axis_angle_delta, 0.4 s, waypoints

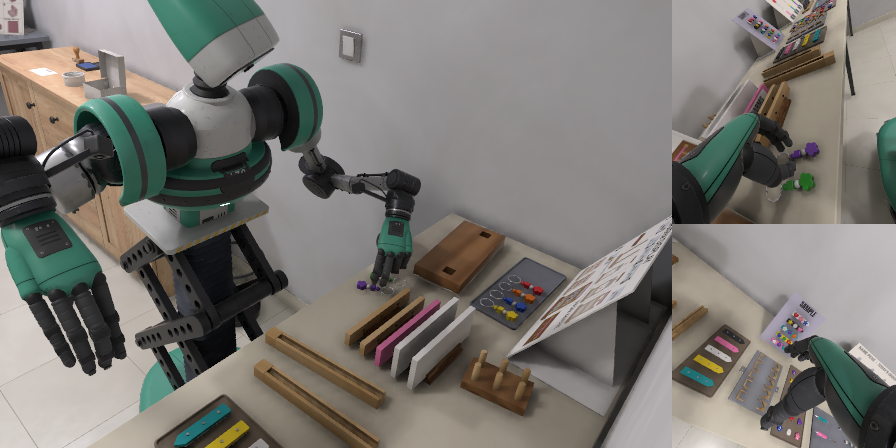R 415 -435 316, 0 0 -100, 100 0 0, 96, tips 15 -12 123, 21 106 124, 4 106 125, -13 107 122, -28 104 102. L 378 200 37, -1 -14 -99, -60 80 -11, 21, tips 14 -29 124, 24 -65 125, 6 -65 126, -10 -42 58, -22 -40 53. Base. Camera 902 -585 738, -55 65 -52, 74 67 6

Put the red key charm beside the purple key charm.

right position: 0.0 0.0 0.0
left position: 5.4 8.3 3.4; rotation: 0.10 0.22 0.97 27.8; gripper: 2.0; thumb: 0.0 -0.1 0.0; index: -0.1 0.0 0.0; middle: 0.0 0.1 0.0; ring: 0.0 0.1 0.6; little: 0.1 0.1 0.5
